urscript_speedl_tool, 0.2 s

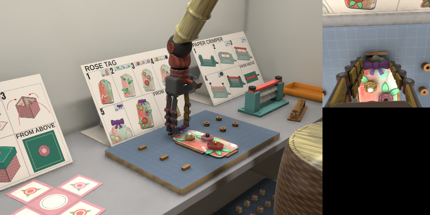R 57 521 1254, 0 100 0, 71 0 71, 61. Camera 582, 0 34 94, 100 1 0

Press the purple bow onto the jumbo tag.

speedl(in_tool([-0.002, 0.011, 0.003, 0.00, 0.00, 0.00]), a=5)
rq_move(158)
